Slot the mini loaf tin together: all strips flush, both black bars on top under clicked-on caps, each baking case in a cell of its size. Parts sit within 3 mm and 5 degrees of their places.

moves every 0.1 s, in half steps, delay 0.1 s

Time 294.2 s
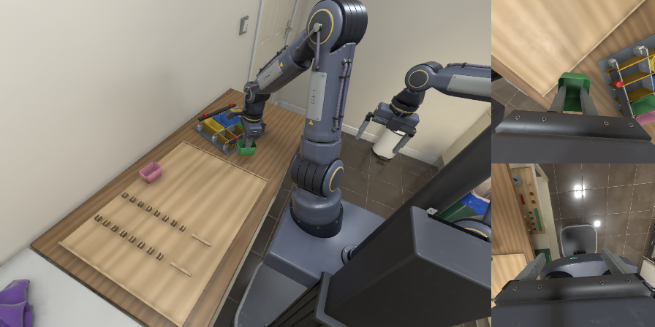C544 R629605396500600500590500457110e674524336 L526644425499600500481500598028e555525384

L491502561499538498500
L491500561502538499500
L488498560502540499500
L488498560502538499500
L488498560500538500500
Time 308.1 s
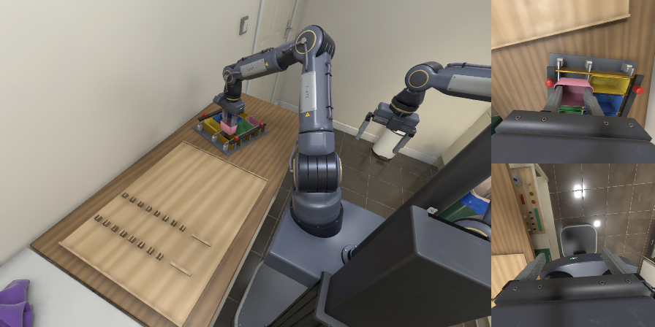C544 R629605396500600500590500457110e674524336 L508650459500600500427500568041e559547419

L501518497
L501516497
L501522497
L501532497
L501540497
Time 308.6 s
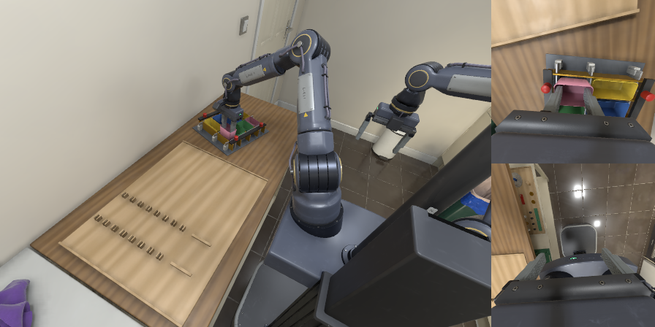C544 R629605396500600500590500457110e674524336 L508656459500600500427500568041e558550422

L501534497
L499522498
L501508497
hold
L501498497
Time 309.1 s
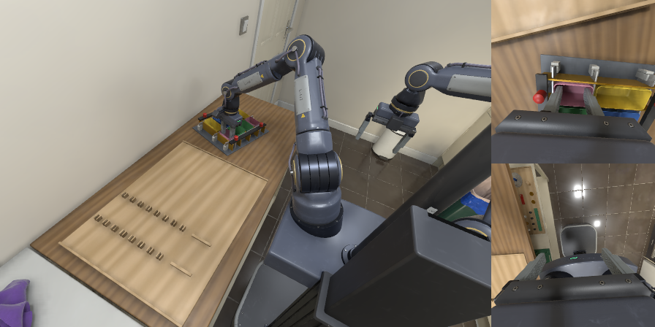C544 R629605396500600500590500457110e674524336 L508664459500600500427500568041e557555425

hold
L501498497500500500492
hold
L501498497500500500492
hold
L499496498
L499486498
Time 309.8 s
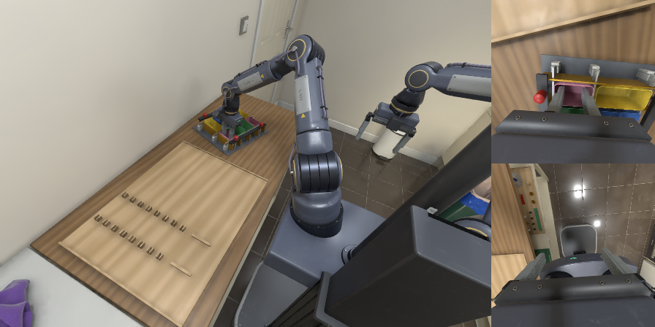C544 R629605396500600500590500457110e674524336 L508664459500600500427500568033e557555425

L499468498
L502442499
L502418499
L503402503
L507396512
